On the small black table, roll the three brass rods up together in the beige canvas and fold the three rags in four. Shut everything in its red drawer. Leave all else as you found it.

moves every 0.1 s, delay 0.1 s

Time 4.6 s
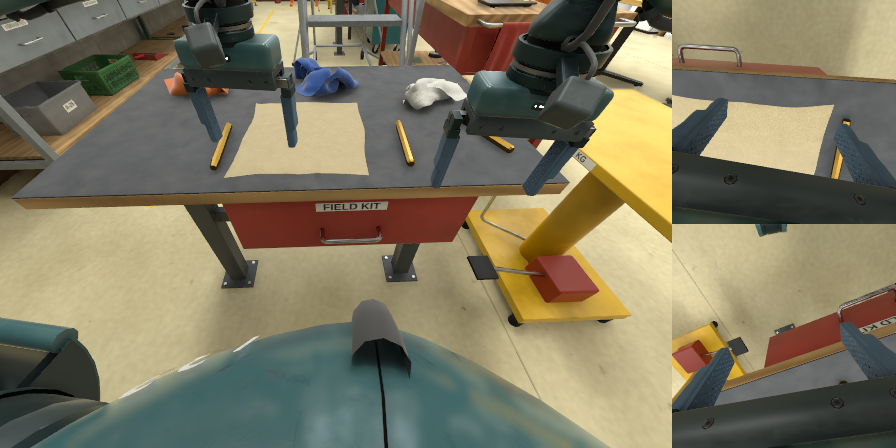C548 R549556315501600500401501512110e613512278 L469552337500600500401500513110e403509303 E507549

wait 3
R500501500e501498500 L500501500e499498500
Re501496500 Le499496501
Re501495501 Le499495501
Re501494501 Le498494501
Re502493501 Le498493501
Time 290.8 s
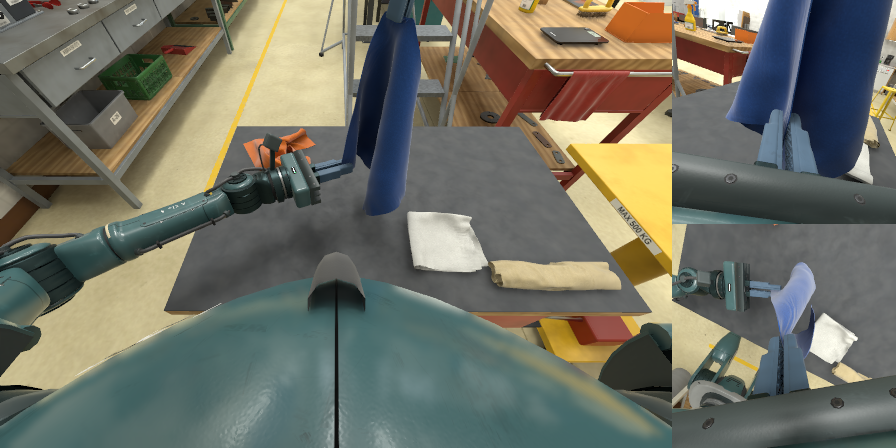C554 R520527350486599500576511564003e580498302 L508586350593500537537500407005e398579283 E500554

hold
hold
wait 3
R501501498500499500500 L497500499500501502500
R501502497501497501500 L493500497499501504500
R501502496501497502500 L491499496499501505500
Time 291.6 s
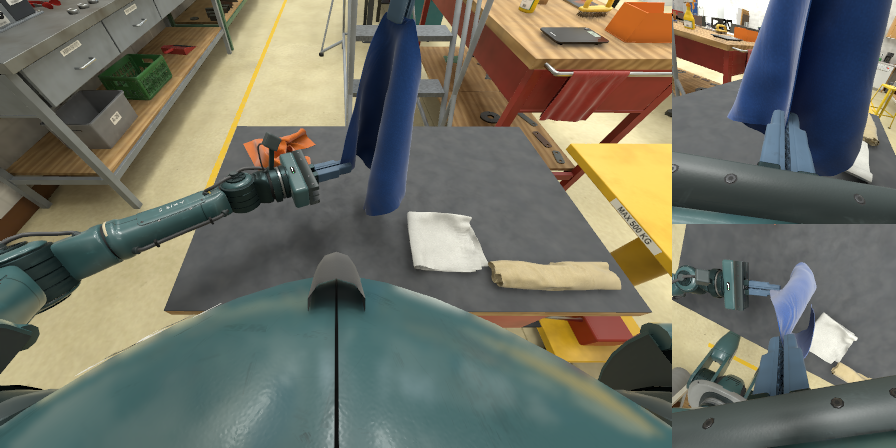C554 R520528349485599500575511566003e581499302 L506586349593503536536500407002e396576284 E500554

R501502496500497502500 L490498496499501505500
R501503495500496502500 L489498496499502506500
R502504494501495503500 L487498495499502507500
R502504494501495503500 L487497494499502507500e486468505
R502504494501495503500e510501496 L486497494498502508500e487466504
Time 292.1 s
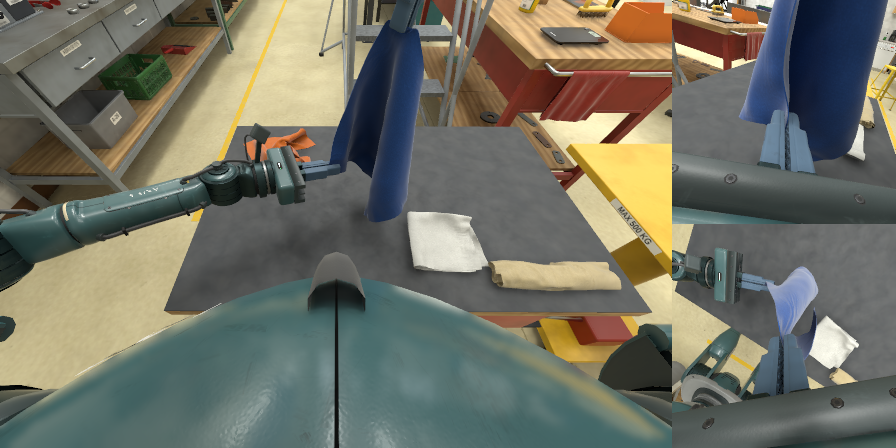C554 R521529347481598500569513571003e585500301 L501585347593513534534502406002e390567285 E500554

R502504494501495503500 L485496494498502509500e488465503
R502504493501494503500 L485495494498502509500e490464502
R502505492501494503500 L485494493498502509500e491462501
R502505492501494503500 L485494493498503509500
R502505492502494504500 L485493493498503510500
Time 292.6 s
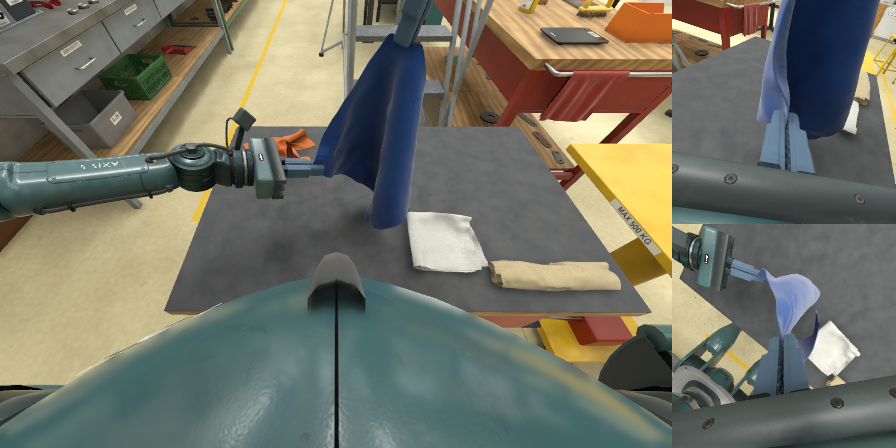C554 R522532343476597500561515578003e591502299 L493583343591529530530504405002e384547286 E500554

R502505492502493504500 L484492492498503511500
R503506492502493504500 L485491492498503511500
R503506492502493504500 L485491492498503511500
R503505492502493504500 L486490492498503511500
R502505491502493504500 L486489491498503511500
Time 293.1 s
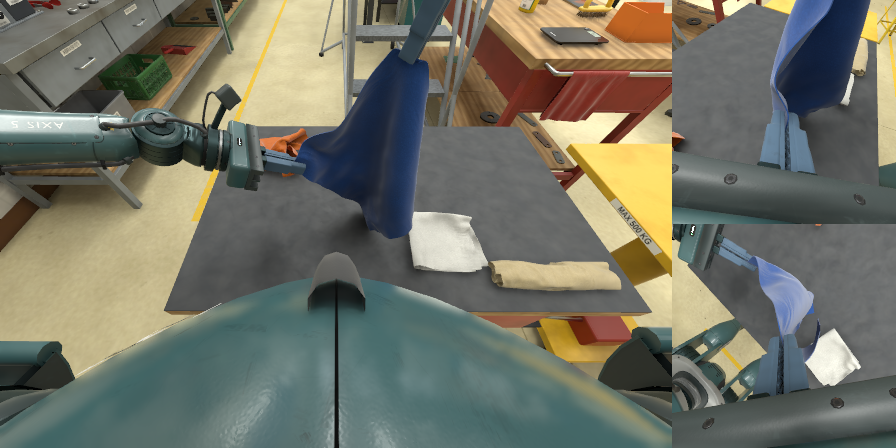C554 R523535339469595500549516586003e597506297 L485579339585548524524506403002e382527284 E500554

R503506491502493504500 L486488492498503511500
R503506491503494504500 L487488492498503511500
R502506491503493504500 L488487492498503511500
R502506491503493504500 L488487491498503511500e502479491
R503506491502493504500 L489487491498503512500e500485491
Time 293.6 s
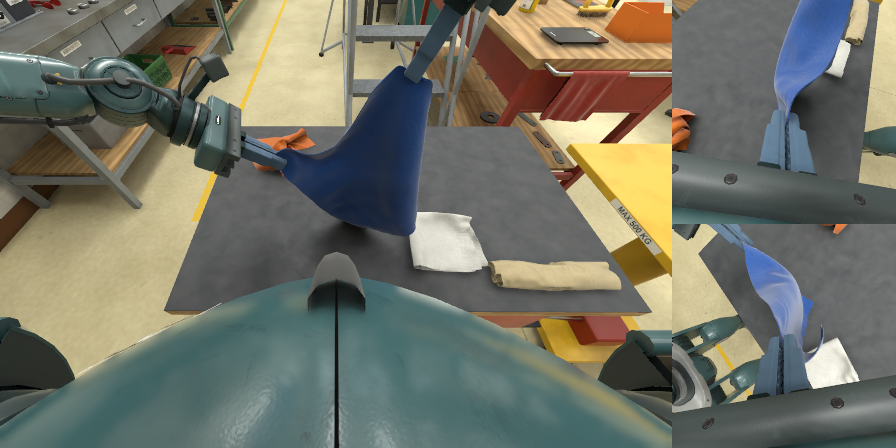C554 R525538333461592500535514592003e605512294 L477572333573566517517506402002e383508279 E500554

R503505491503493504500 L489486491498503512500e500488492
R503506492503494504500 L491486491498502511500e502490494
R502506492503494504500 L492486492498502510500e501492495
R502505492503494503500 L492486492498503510500e502494497
R502505492503494503500 L492485492497503510500e502495499
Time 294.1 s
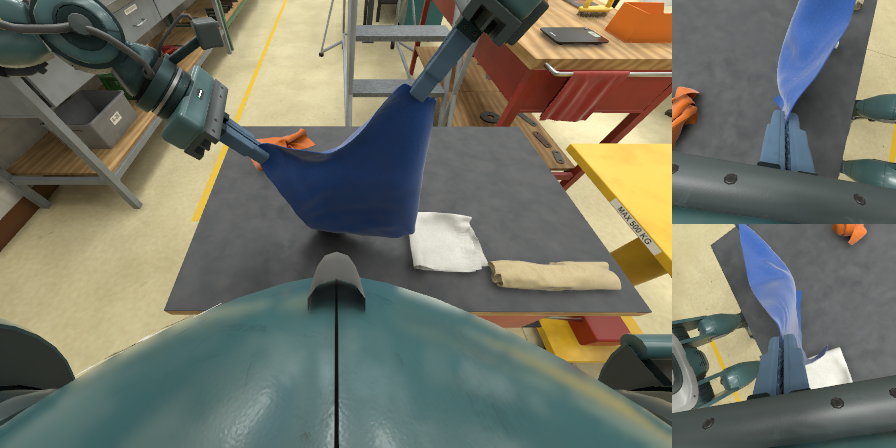C554 R526541329454589501523511597003e611516290 L472564329558581511511506401002e384503275 E500554

R502505492503494504500 L494485492497503510500e503496501
R503505492503494504500 L495485492498503510500e503496502
R503505492503494503500 L496486493498502509500e504496502
R502505493503495503500 L496487493498502509500e506492502
R501505494503496503500 L497487493498502508500
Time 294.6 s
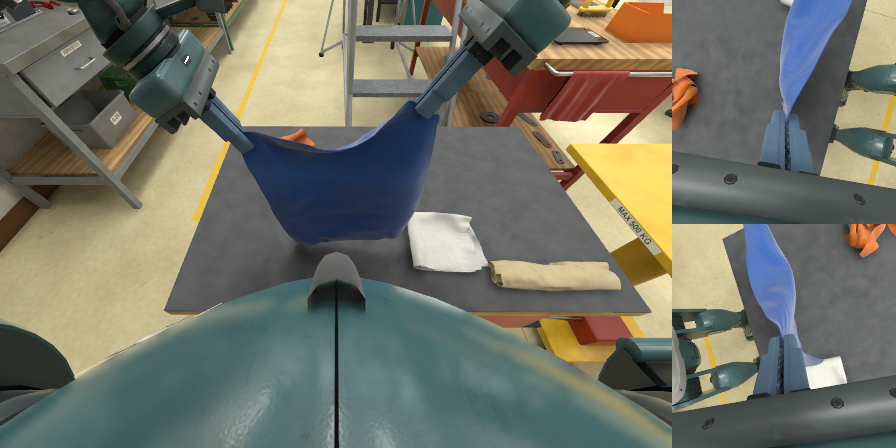C554 R527544324449586501512506599003e616520286 L468556325543590505505503400002e386500276 E500554

R502504494502495503500 L498487494499502508500
R502504494502495503500 L498488494499502508500
R501504494502496503500 L498489494498502507500
R501503495503497502500 L499489495498502506500
R502502495502497502500 L500490496499502505500
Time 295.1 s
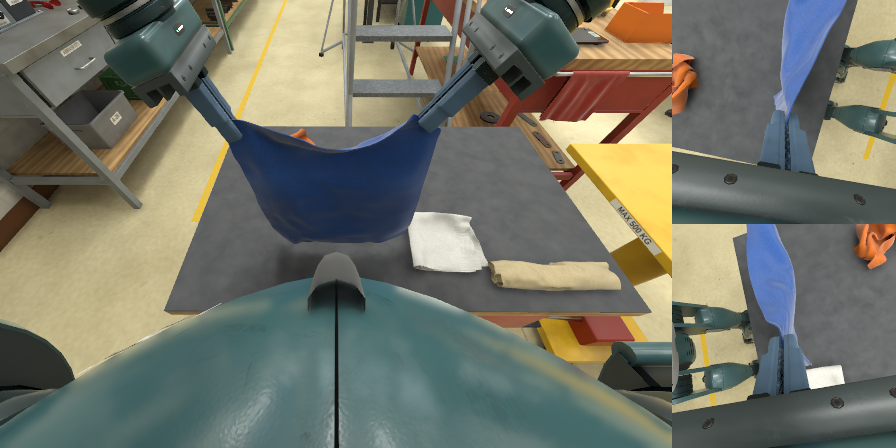C554 R528546321444583500504502600003e619523283 L467550321530595501501501400002e390494276 E500554

R502502496502497502500 L500492496499501505500
R501502497 L500493497499501504500
R500502498501499501500 L500496498
L499499499500501501500
hold
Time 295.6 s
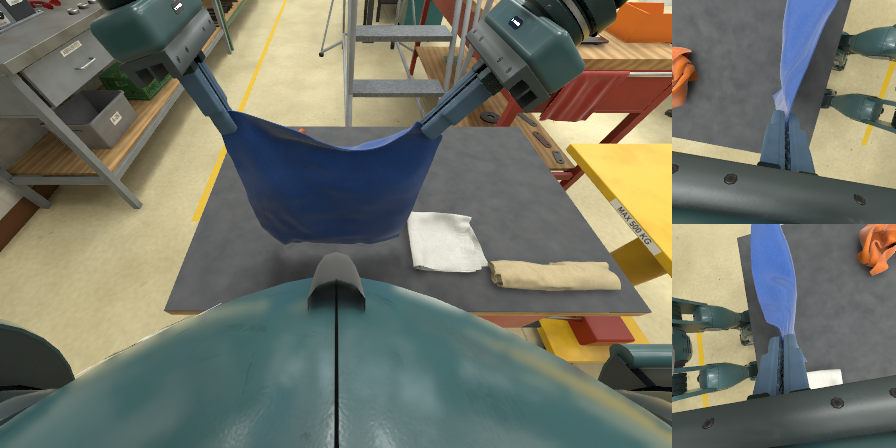C554 R528547320442582500500500600003e621525281 L467547320524597500500500400002e393491276 E500554

hold
hold
hold
hold
hold
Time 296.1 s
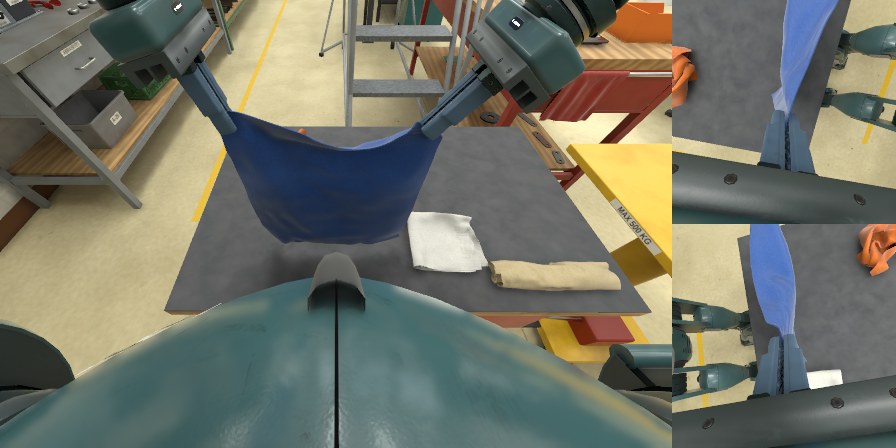C554 R528547320442582500500500600003e621525281 L467547320524597500500500400002e393491276 E500554

hold
hold
hold
hold
hold
hold
